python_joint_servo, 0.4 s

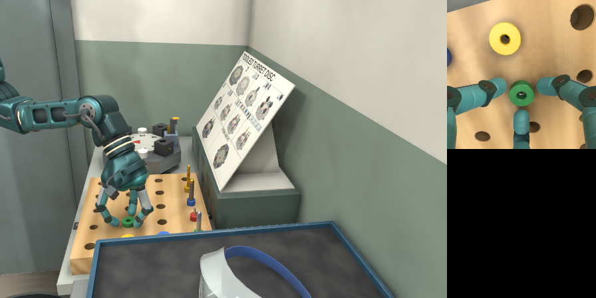R joints 15 6 97 -12 -65 -162, 458 -123 912, -1 1 -100, -85 53 1, 38, tips 0 -27 152, 24 14 152, -24 14 152. Torso joints 822. Base. Camera 636 -767 1387, 3 91 -42, 100 0 6
arm.servo_j([0.267, 0.097, 1.693, -0.204, -1.131, -2.822])
arm.gripper.move(0.038)
arm.move_thumb(0.000, -0.027, 0.152)
arm.move_index(0.024, 0.014, 0.152)
arm.move_middle(-0.024, 0.014, 0.152)
torso.move(0.822)
base.move(0.000, 0.000, 0.000)

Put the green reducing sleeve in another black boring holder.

arm.servo_j([0.263, 0.091, 1.680, -0.212, -1.107, -2.814])
arm.move_thumb(0.000, -0.026, 0.152)
arm.move_index(0.023, 0.013, 0.152)
arm.move_middle(-0.023, 0.014, 0.152)
